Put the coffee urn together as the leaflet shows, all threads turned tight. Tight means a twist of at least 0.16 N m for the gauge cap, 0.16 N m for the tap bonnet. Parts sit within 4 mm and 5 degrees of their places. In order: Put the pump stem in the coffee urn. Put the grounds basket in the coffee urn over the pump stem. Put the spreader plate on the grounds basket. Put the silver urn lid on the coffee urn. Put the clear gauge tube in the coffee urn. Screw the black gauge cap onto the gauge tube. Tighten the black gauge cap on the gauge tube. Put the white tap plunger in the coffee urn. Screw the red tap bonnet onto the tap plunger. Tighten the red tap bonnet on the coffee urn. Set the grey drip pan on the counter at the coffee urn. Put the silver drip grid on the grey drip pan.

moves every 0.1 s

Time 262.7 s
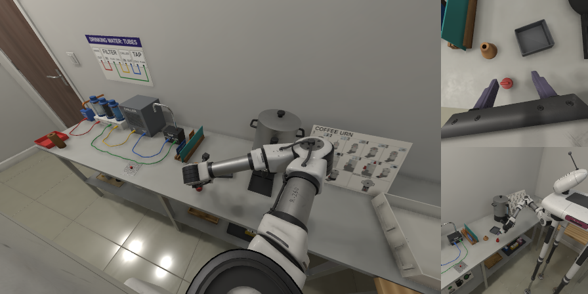C542 R479647359506584554599501488070e557567321

R472515499503497500500
R485507500
R494503499
R499500500
hold
hold
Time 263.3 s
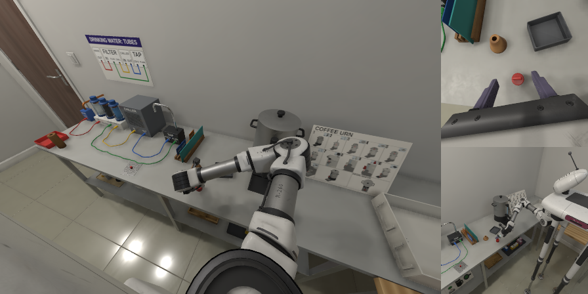C542 R469652358504582557600501491070e550571326

hold
R502510505e500508500
R503520510500500499500e500513501
R503526509
R501526505
R500524501
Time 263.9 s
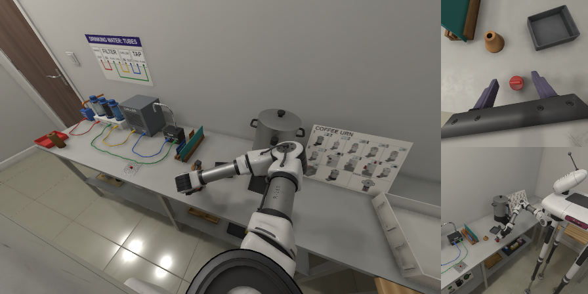C542 R470661361505582557600500491070e549577326

R500525500
R500525500
R500523500
R500514499
R500505499
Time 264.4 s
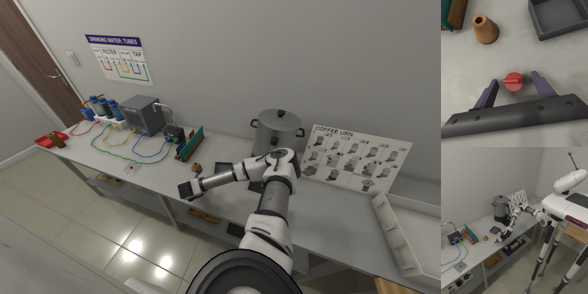C542 R470672361505582557600500491070e547584327

hold
hold
R500500501500500500460
R500500501500500500460
R500500500500500500460
R500500500500500500465
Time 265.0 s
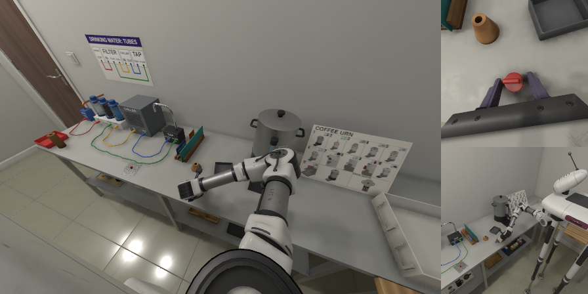C542 R470672361505582557600500491046e547584327

hold
hold
R500492500
R500478500
R502463500e511479496
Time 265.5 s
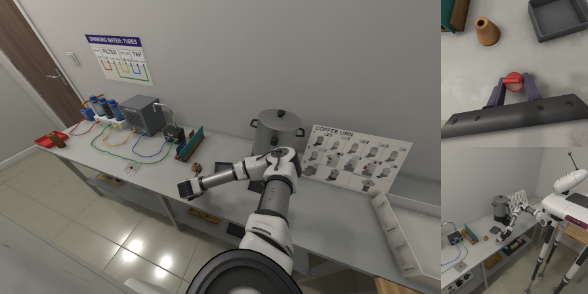C542 R470668361505582557600500491036e548581327

R505452499
R516450499500499500500
R529455499
R542465498500499500500
R550474498500499500500
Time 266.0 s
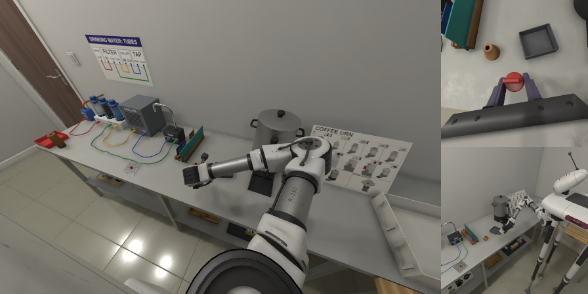C542 R480647361504582557600500493036e561565318

R554479498500498500500
R556481497
R556481497500498500500
R555481497
R555481498500498500500e528487441
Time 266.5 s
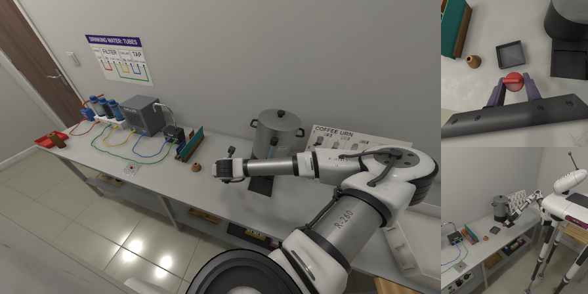C542 R508636360502582558600500496036e581550292

R555482498e527496439
R555482498500499500500e521496441
R555481497500498499500e516498442
R554480497e511495446
R554482497500499500500e508501450
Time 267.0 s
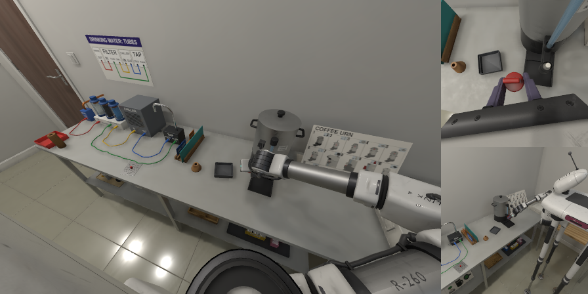C542 R535627359500582557600500499036e591548262

R549486501500499500500e506507462
R539495507e504510479
R526503514e502508499
R516509518
R509509515
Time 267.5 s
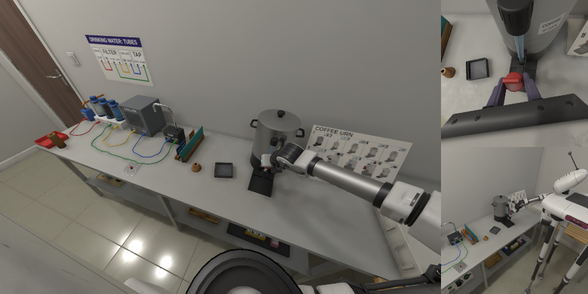C542 R552625364500582557600500500036e593552254

R504506508
hold
hold
hold
R500501500
R500504500500499500500
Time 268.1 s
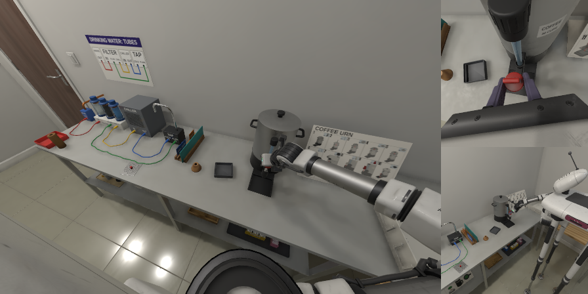C542 R553627366500582557600500500036e593553256

R499506500
R499506500
R499506499
R500506499
R500506500
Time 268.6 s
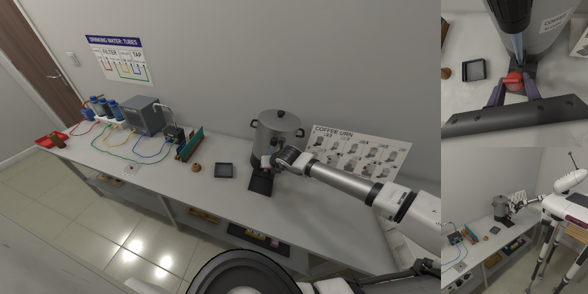C542 R553630365499582557600500501036e594555256

R500506500
R500506500
R500506500
R500506500
R500507500
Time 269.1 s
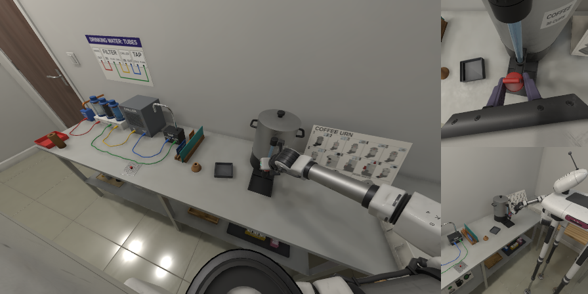C542 R553633366499582557600500501036e594557257

R500507500
R500506500
R500505500
R500506500
R500506500
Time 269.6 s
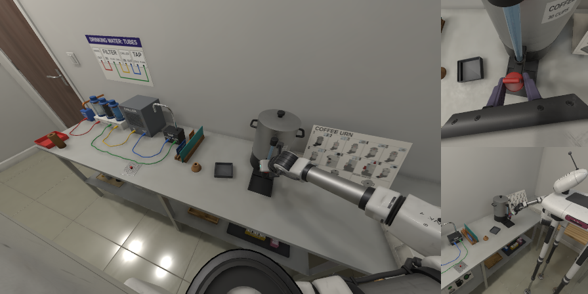C542 R553636366500582558600500501036e595559257

R500505499
R500500500
hold
hold
hold
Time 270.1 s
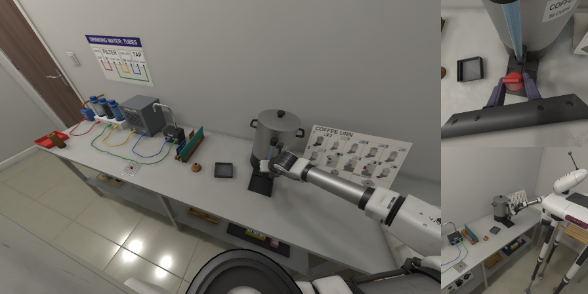C542 R553636366499582558600500501036e595559257

hold
hold
R500500499499512500500
R501500499500525500500
R501501499500541501500
R501501499500552501500
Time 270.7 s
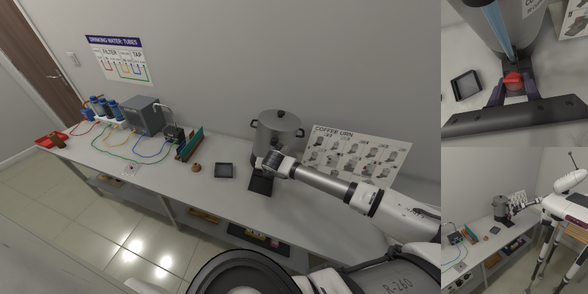C542 R554636365523582553592500461036e594562263

R501501499500559501500
R500501498501560501500e480520564
R500501498501560501500
R499502498501560501500e470496557
R498502498501560501500e464470553
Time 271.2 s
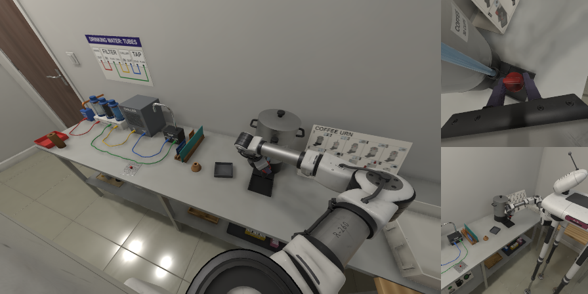C542 R555636364556582512523499403036e583568294

R497502498502558501500e462461545
R496501499502548500500e470475532
R496501500502536500500e479485520
R496501501502520500500e489493510
hold
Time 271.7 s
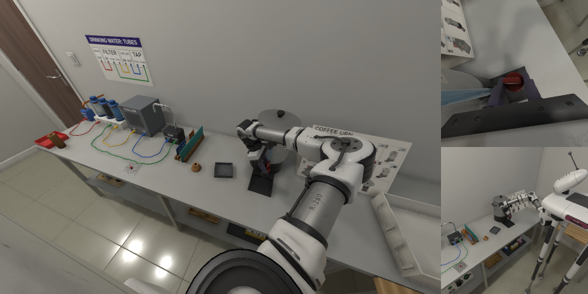C542 R555636363550581470450499413036e569557309

hold
R500500500500500500500
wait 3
R499500501500500500511
hold
hold
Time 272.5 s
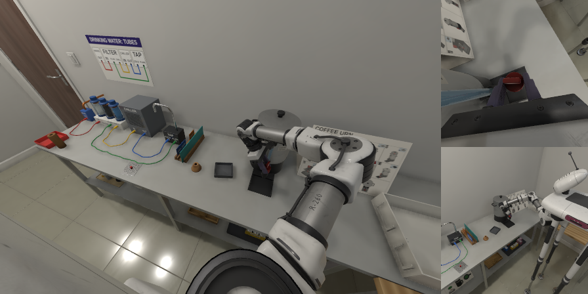C542 R555636363550581470450499413036e569557309

hold
hold
R500500500
R500500500500499500500
R500500501501491500500
R499500502502480500500
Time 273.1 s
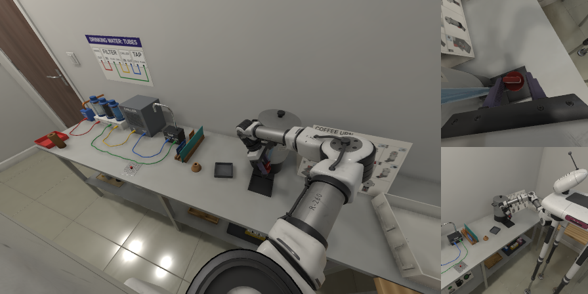C542 R555636363551581473454499411047e570556308

R500500502501466500500
R500500502500454500500
R500499503500447499500
R499500502500445500500e526492459
R499501502499445500500e531500451
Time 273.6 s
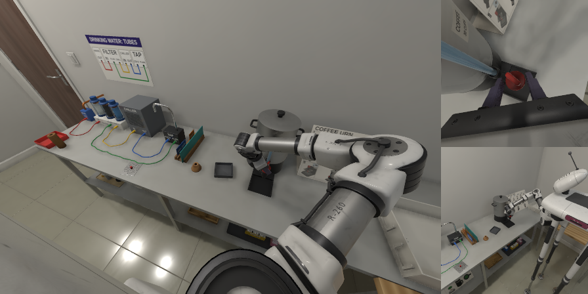C542 R554636365555582517530500404047e578548296

R499501502499445500500
R499500502500445499500e528504440
R498500501500445499500e524506439
R499501501500447500500
R498500501500449500500
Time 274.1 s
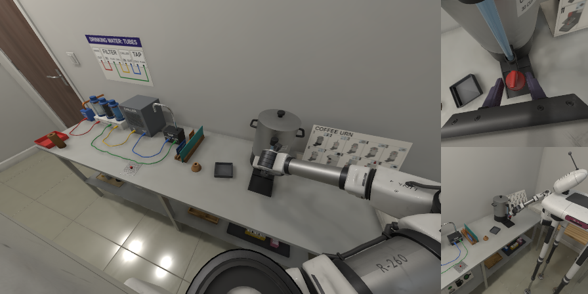C542 R553636365518582554595500469047e590548268

R499500501500455500500e499481474
R500499501500464500478e500491484
R501499502500477501500e502501491
hold
hold
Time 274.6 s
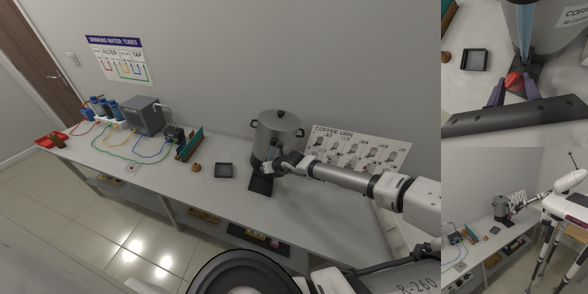C542 R553636366487582556598500522036e590544260

hold
R499501500500506500500e503509499
R500501500500517500500
R500501500500530500500e507525505
R501501500500540501500
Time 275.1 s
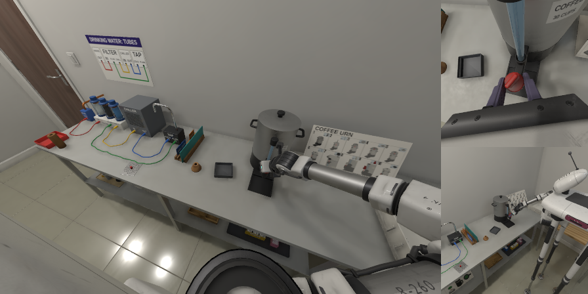C542 R553636366496582557600500507036e592549260

R501501500501547501500
R501501499501551501500
R500501499501554501500
R500501499501555501500
R500501498501556501500
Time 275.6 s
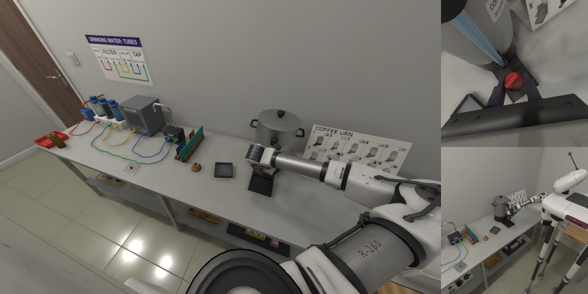C542 R555636365545582536564499423036e588559283

R499501498502556501500
R498501498502555501500e474505545
R498501498502555501500e469485541
R497501498502551501500e469476534
R497500499502542500500e477486524
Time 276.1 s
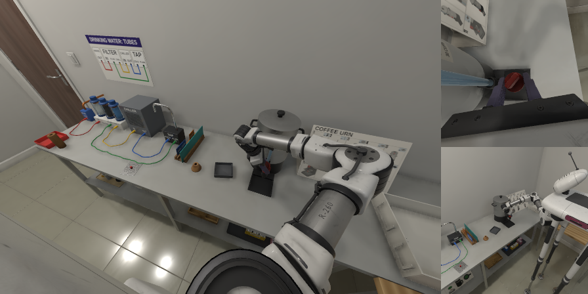C542 R555636363556582484475498403036e573558305

R497500500502529500511
R497500501502515500500
hold
hold
hold
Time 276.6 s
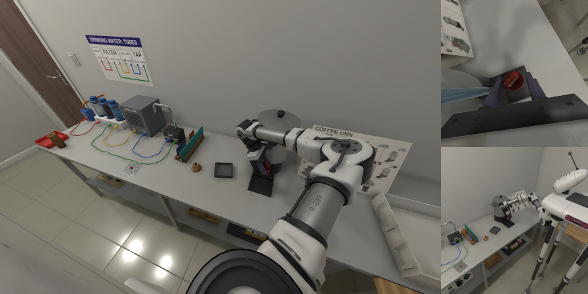C542 R554637363550582471450499413047e570558309

hold
R501500500501496500500
R501500501500486500500
R501500501500473500500
R501500502500459499500
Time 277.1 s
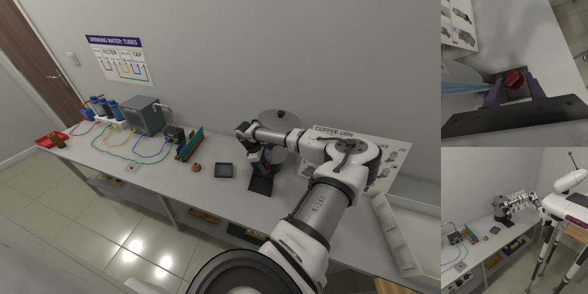C542 R555637364554582481467500405047e571556306

R500500502500450499500
R499500503500446499500
R499500503500445500500e525491457
R499500502499445500500e530500448
R499500502499445500500
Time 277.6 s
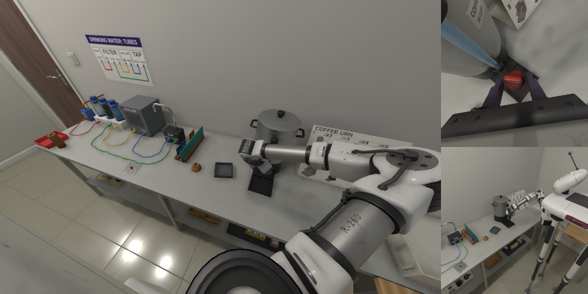C542 R554637365548582532556500417047e582549288

R499500502500445500500e526505439
R499500501500446500500e521505440
R498501501500448500500
R498501501500451500500
R499500501500460500500e499485480
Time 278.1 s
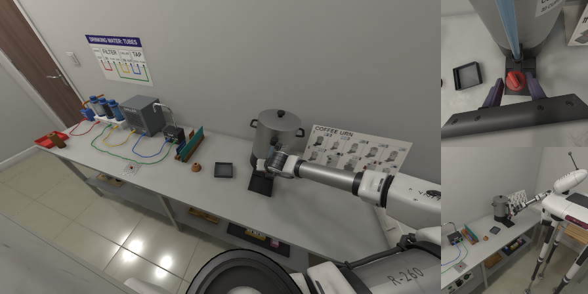C542 R552637365503582557600500494047e590546264

R501499501501471500478e502498486
R501499501501484501500
hold
hold
hold
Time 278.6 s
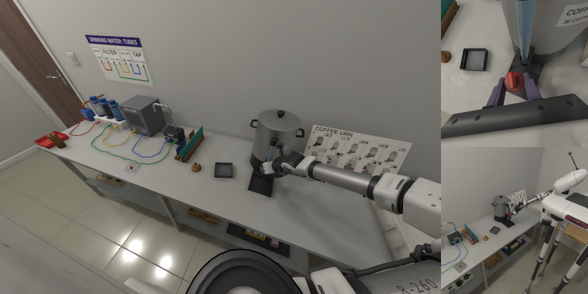C542 R553637365487582556598500522036e591545260

R499500500500500500500
R499500500500502500500
R499500500499511500500
R500501500499523500500
R500501500500535501500
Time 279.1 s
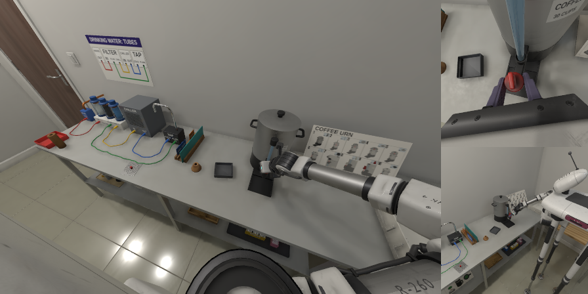C542 R553637366500582557600500501036e591547260

R501501500500544501500
R501500500500550501500
R500500499501553501500
R500500499501555501500
R500500499501555501500e481522557
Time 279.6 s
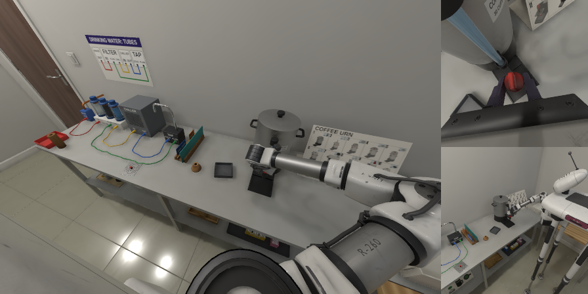C542 R555637365545582536563499423036e588557280

R499500499502555501500
R499500498502555501500e476515547
R498501498502555501500e470493544
R497500498502555501500e468479538
R497500499502547500500e473483529
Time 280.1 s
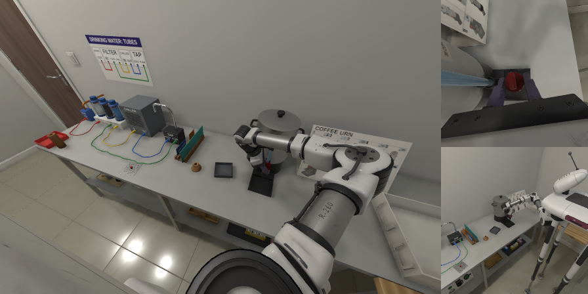C542 R555637363555582484474498403036e575559304

R497500500502536500500e479486520
R497500501502521500500
hold
hold
R500500500500500500500
hold
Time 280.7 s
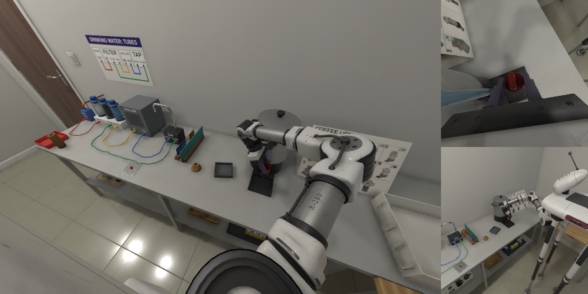C542 R555637363550581470451498413036e569556309

hold
hold
R500500500
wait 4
R500500500500500500511
hold
hold
hold
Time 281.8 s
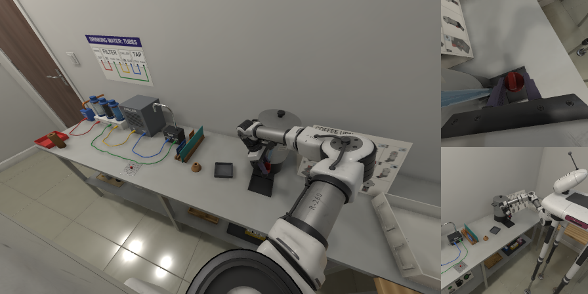C542 R555637363550581470451498413043e569556309

hold
hold
R500500501501496500500
R500499502502486500500
R500499502502472499500
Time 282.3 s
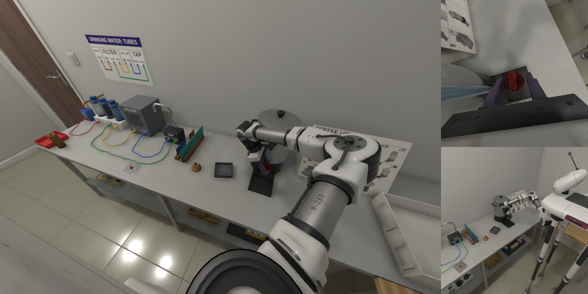C542 R555637363553582478462500407047e570555308

R500499502501458499500
R499500503500449499500
R499500503499445500500e524490463
R499500503499445500500e529498455
R499501502500445500500e530502448
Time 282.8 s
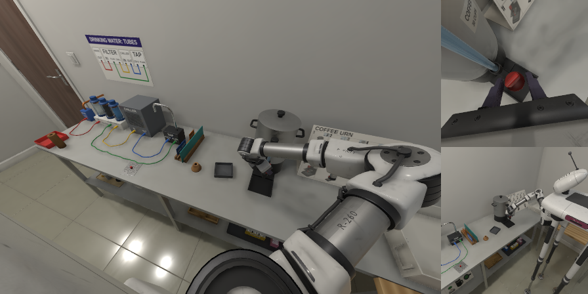C542 R555637365550582528549500413047e579548293

R499500502500445499500e530505441
R498500502500445499500
R498500502500446500500
R498501501499448500500
R498501500499452500500e499478471
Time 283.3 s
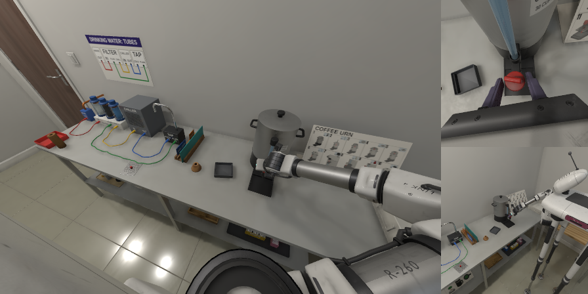C542 R553637365512582556598500479047e589545267

R499500501500461500500e498485482
R500499501501472501478e500495488
R500499501501485501500
hold
hold
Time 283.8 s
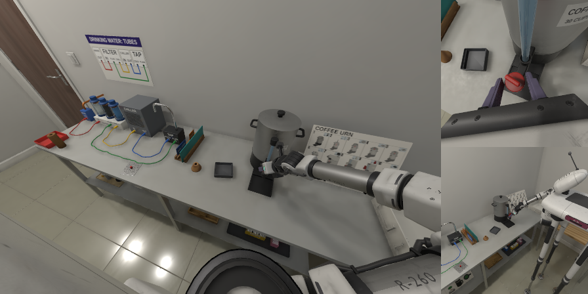C542 R552637365487582556598500522044e589541261

hold
hold
hold
hold
R500501500499503500500e503506499
R500501499499512500500e509522495
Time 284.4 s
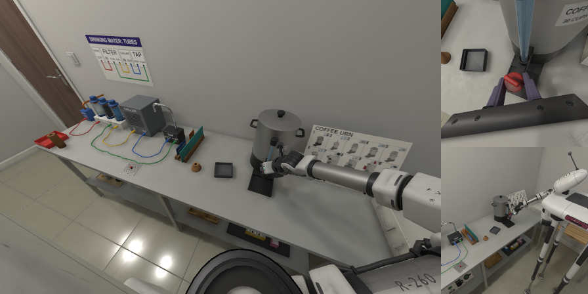C542 R553637366488582556598500520036e589542261

R500501499499524500500
R501501499500536500500e508533509
R501501499500544501500
R502501499501550501500
R501501499501553501500
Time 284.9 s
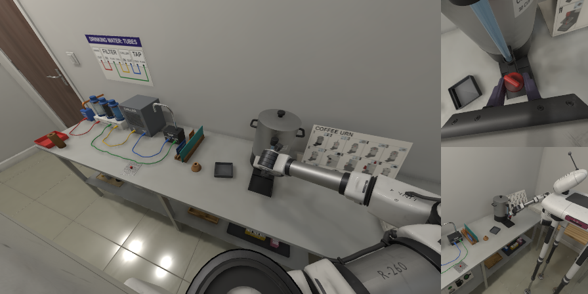C542 R554636365529582550587499451036e592556269

R501501498501555501500e482511560
R501501498501556501500
R500500498502556501500
R500500498502555501500e476514546
R499501497502555501500e473498541
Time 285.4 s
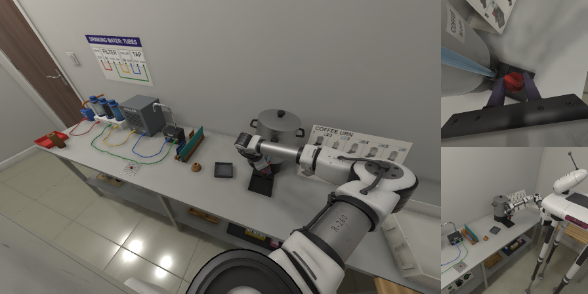C542 R555636364558582504509498400036e581562296

R499500498502554501500e470485537
R498500498502546500500e475484527
R498500499502535500511e481487518
R498500500502520500500
hold
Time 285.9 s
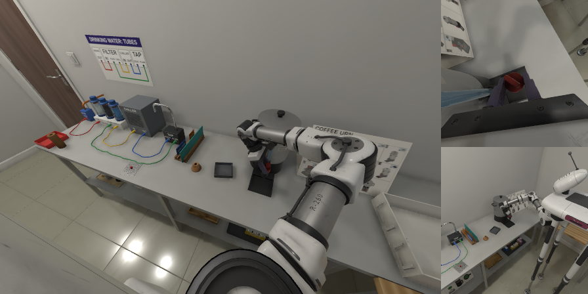C542 R555637363550582470450499413037e570556308

hold
R500499501
hold
R501500500500499500500
R501500500500490500500
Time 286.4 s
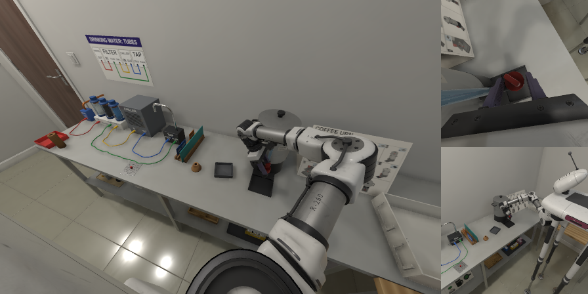C542 R555637363550582472452500412047e570556308

R500500501500479499500
R500500502500464499500
R500500503500453499500
R501500503500447500500
R499500503500445500500e527493458
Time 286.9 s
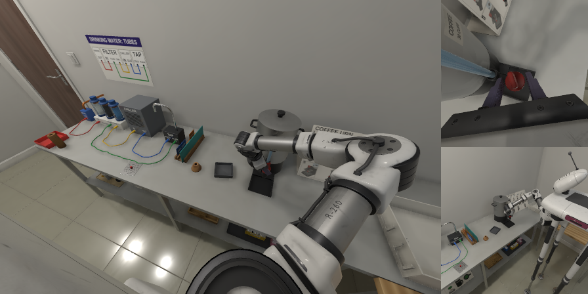C542 R555637364556582513522500402047e575548299

R499500503500445500500
R498501502499445500500e532508444
R499500502500445499500e528505440
R498501501500446499500
R498500501500447499500
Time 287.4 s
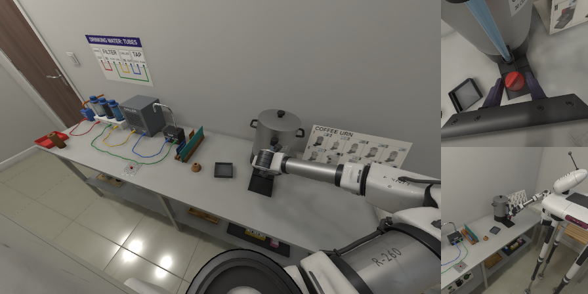C542 R553637365522582553592499462047e589549273

R497501501499449500500
R499500501500456501500e498481476
R500499501500465501478e499491485
R501499501501479500500
R501500502501491500500
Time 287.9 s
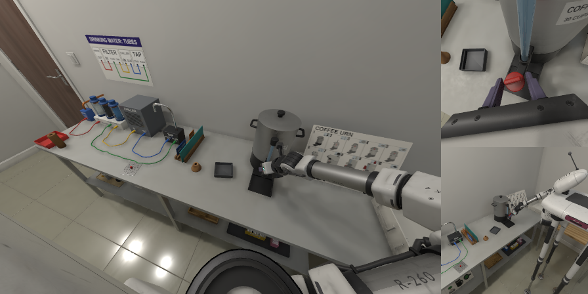C542 R552637365488582556598500521047e589541262

R500500501500498500500
hold
hold
hold
hold
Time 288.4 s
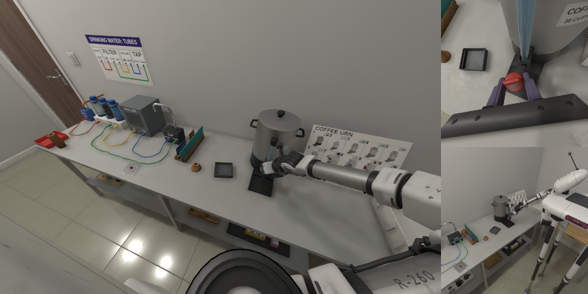C542 R553637366488582556598500521036e589541262

hold
R499501499500507500500e506515496
R500501499500518500500e512529493
R501501499500531501500
R501501499500541501500
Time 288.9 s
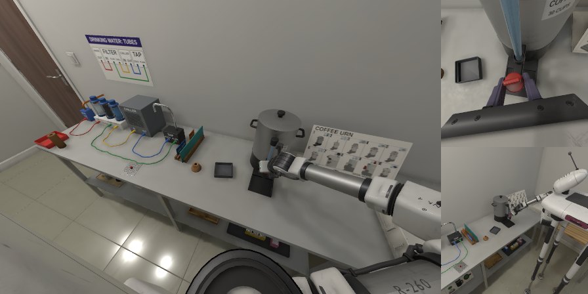C542 R553637365505582557600500492036e592550261

R501501499500547501500
R501500499501551501500
R501500498501554501500
R500500498501556502500e480510559
R500500498502556501500
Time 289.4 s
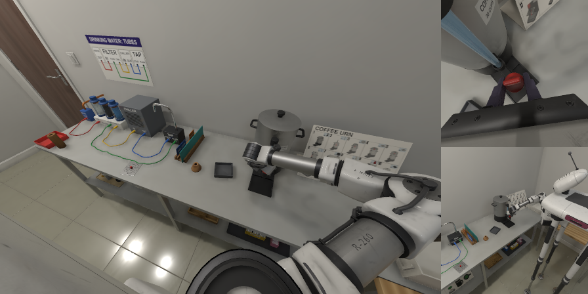C542 R555637364549582530554499416036e587559283

R499500498502555501500
R499500498502555501500e475508543
R498500498502555501500e471494540
R498500498502550501500e472487533
R497500499502540500500e478484522
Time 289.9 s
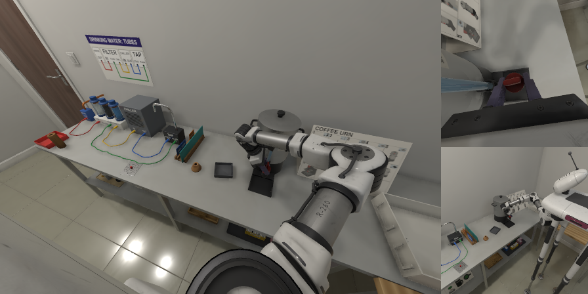C542 R555637363554581479466498406036e574559305

R497499500502527500500e484489515
R498499501502513500500
R498499502502504500500
hold
hold
R500500500500500500500
hold
hold
hold
R500500500
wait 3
R500500500500500500511
